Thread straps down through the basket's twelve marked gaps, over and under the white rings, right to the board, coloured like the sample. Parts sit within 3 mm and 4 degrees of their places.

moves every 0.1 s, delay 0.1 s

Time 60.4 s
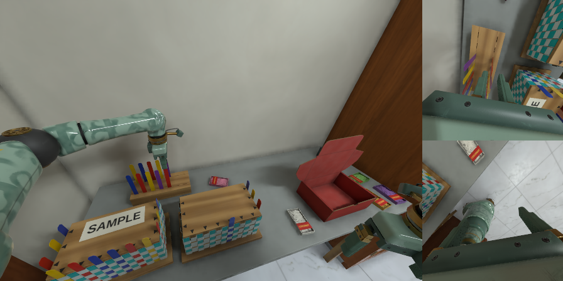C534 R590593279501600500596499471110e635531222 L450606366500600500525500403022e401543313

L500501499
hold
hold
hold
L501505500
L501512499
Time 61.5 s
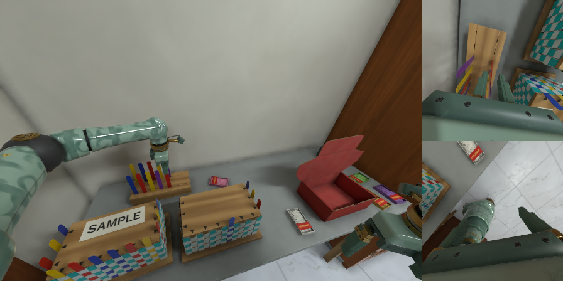C534 R590593279501600500596499471110e635531222 L451614366500600500526500404022e402547313

hold
hold
L500499500500500500478
hold
hold
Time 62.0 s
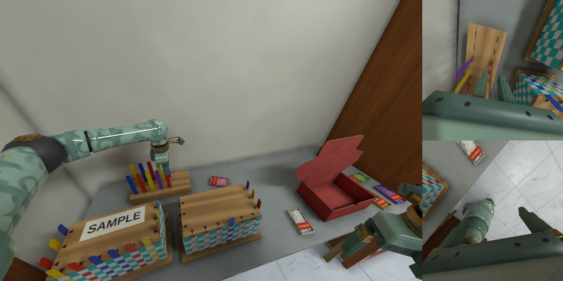C534 R590593279501600500596499471110e635531222 L451615366500600500526500404000e402547313

hold
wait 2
L500488499
L500474499
L501459499
L502449498
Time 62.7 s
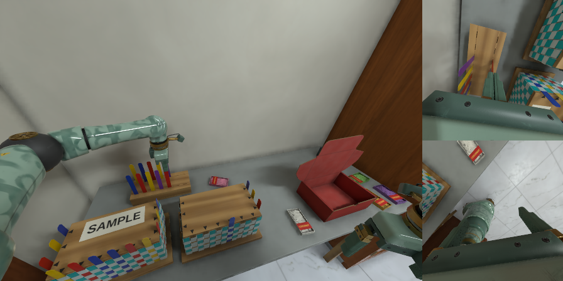C534 R590593279501600500596499471110e635531222 L451607366500600500526500403000e401543312

L509446494
L517449488
L527457481
L536465475
L542472472
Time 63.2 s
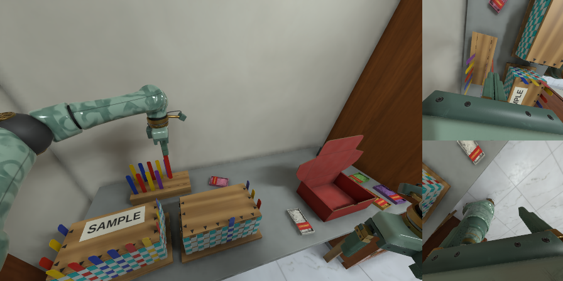C534 R590593279501600500596499471110e635531222 L460582359500600501526501403000e404531314

L544477470
L545482469
L545487468
L546493467
L547496467
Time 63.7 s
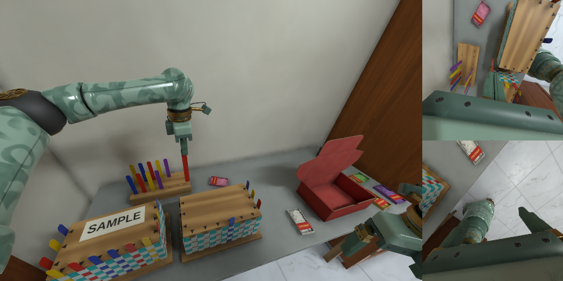C534 R590593279501600500596499471110e635531223 L483572343500600500526501403000e417522318

L547498468
L547499468500501499500
L548500467
L548500467
L547500467
